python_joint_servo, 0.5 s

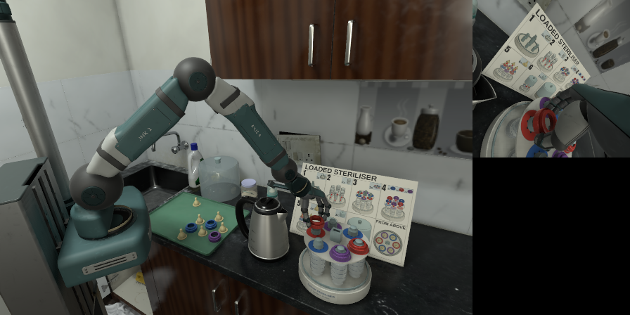R joints 6 44 103 -5 -20, 661 -58 205, 3 -21 -98, 99 17 0, 48, tips 15 14 124, 24 76 126, 6 76 125. Torso joints 805. Base. Camera 164 -662 752, 33 86 -38, 92 -38 -7
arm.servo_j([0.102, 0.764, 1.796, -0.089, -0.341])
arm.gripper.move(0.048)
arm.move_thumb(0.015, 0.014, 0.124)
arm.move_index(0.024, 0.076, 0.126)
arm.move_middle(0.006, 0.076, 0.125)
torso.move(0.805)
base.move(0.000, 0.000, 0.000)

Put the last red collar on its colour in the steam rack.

arm.servo_j([0.102, 0.830, 1.776, -0.136, -0.341])
arm.gripper.move(0.033)
arm.move_thumb(0.014, 0.025, 0.123)
arm.move_index(0.023, 0.069, 0.125)
arm.move_middle(0.006, 0.071, 0.124)
